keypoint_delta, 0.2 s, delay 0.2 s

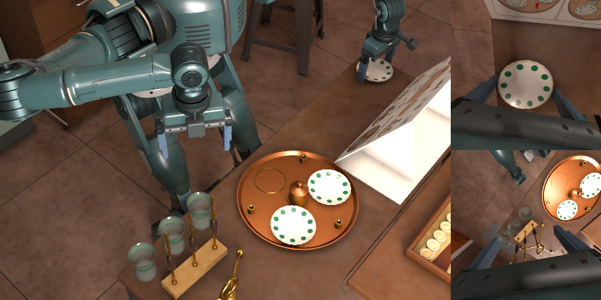R -64 837 708, 0 100 -1, 99 0 17, 110. L 427 1104 1231, 0 100 1, -77 1 -64, 108. Base. Camera 1119, -1 77 64, 100 1 0

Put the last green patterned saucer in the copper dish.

L500491500506500505494500495 B500500500
